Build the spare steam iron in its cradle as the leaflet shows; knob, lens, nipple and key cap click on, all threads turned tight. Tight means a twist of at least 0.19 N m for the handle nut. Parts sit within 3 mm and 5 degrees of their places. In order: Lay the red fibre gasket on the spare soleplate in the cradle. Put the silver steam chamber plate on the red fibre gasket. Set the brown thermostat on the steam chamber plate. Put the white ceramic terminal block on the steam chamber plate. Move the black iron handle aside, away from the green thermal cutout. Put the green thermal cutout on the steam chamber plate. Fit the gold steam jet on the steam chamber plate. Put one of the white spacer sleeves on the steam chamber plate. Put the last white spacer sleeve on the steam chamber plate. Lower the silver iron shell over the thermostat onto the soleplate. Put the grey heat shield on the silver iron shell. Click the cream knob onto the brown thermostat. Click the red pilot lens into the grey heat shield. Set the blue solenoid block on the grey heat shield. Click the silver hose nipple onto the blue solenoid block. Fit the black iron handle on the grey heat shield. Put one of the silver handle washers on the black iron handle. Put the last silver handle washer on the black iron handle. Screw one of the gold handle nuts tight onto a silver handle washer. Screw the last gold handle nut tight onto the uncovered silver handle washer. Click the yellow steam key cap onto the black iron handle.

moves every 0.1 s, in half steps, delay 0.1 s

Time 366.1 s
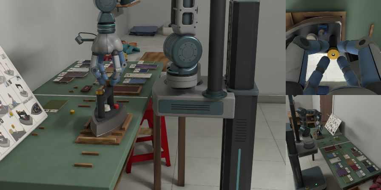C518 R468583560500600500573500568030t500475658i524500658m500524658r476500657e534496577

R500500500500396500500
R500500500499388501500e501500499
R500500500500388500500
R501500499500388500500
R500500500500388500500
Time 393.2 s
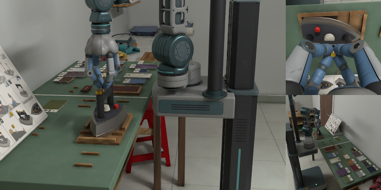C518 R465581541500600500418500443010t500486657i514500657m500514657r485500656e524496578

R500506500
R499506501
R497506500
R497504500
R499504501
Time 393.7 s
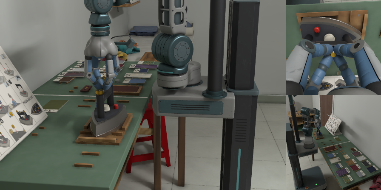C518 R465583541500600500418500443009t500486656i514500656m500514657r485500656e523496578

R500508500
R500510500
R500510500
R500508500
R500510500
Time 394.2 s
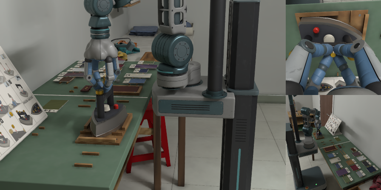C518 R465584541500600500418500443009t500486656i514500656m500514656r485500656e523496577

R500514500
R500516500
R500518500
R500522500
R500524500
R499502499500500500500
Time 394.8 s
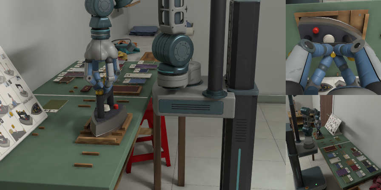C518 R465585541499600499418499443009t500486656i514500656m500514656r486500656e522495577

hold
hold
R500502500
hold
hold
R500500500
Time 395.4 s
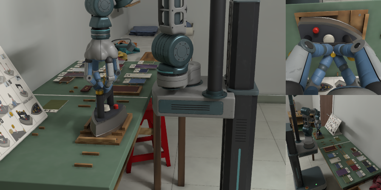C518 R465585541499600499418499443009t500486656i514500656m500514656r485500656e523496578

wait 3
Ri478500487m500478487r522500487
Rt500507497i490500495m500490495r510500495
Rt500499500i501500500m500501500r499500500
Rt500497500i502500500m500502500r497500500
Ri502500500m500502500
Rm500501499
hold
R500492500
R501482501501500499500
R503468506
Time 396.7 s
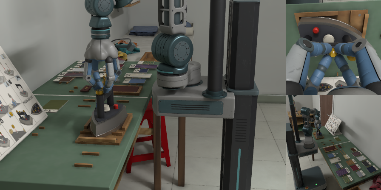C518 R465584541499600500418499443015t500483656i517500657m500517656r482500656e523496578

R507454510t500499501i502500500m500502501r499500501
R516440518t500498501i503500500m500503501r498500501
R527430527t500498501i503500501r498500501
R531432531t500498501m500502501
R527440530
